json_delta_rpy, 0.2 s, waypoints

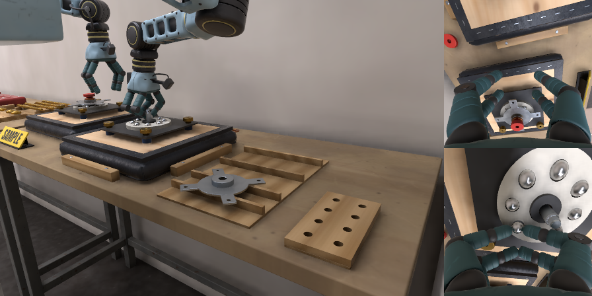R 380 30 73, -2 14 -99, -98 -18 -1, 13, tips 18 -15 108, 19 14 108, -19 7 108, -19 -7 108. L 403 225 150, 0 0 -100, -98 21 0, 49, tips 18 33 131, 19 -33 131, -19 -33 131, -19 33 131. Base. Camera -182 -669 255, 76 58 -30, 60 -80 -3

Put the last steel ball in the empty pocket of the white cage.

{"right": {"position": {"x": -1.0, "y": -0.2, "z": 1.5}, "grip": 0.28, "thumb": {"thumb_x": 0.0, "thumb_y": -13.0, "thumb_z": 2.0}, "index": {"index_x": 0.0, "index_y": 13.0, "index_z": 2.0}, "middle": {"middle_x": 0.0, "middle_y": 17.0, "middle_z": 1.0}, "ring": {"ring_x": 0.0, "ring_y": -17.0, "ring_z": 1.0}}, "left": {"position": {"x": -0.1, "y": -0.2, "z": 0.1}, "rotation": {"roll": 0.1, "pitch": 0.0, "yaw": 0.0}, "thumb": {"thumb_x": 0.0, "thumb_y": 0.2, "thumb_z": 0.0}, "index": {"index_x": 0.0, "index_y": -0.4, "index_z": 0.0}, "middle": {"middle_x": 0.0, "middle_y": 0.0, "middle_z": 0.8}, "ring": {"ring_x": 0.0, "ring_y": -0.4, "ring_z": 0.3}}}
